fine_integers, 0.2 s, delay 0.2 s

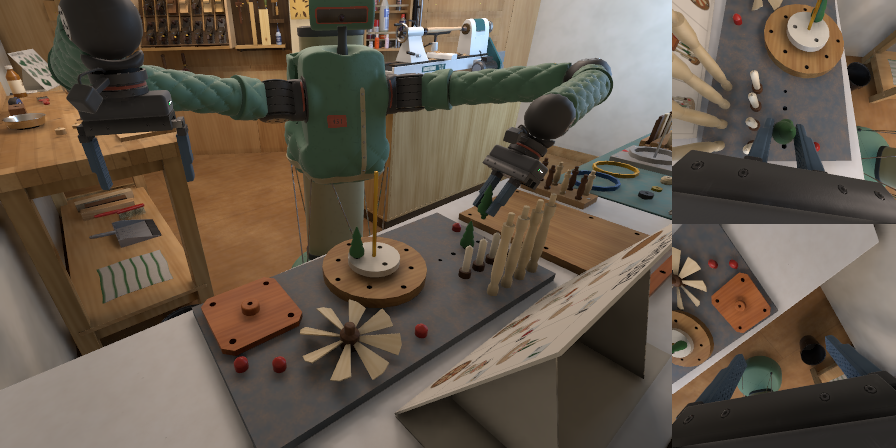R 816 -490 1071, 0 0 -100, 0 -100 0, 110. L 789 132 925, 10 -56 -82, -98 -19 1, 29. Camera 1395 -320 1287, -85 18 -50, 22 98 -2
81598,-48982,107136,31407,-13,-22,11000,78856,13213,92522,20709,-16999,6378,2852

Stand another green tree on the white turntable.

81653,-48971,107094,31422,6,-28,11000,84517,6528,97184,17632,-19595,5446,0
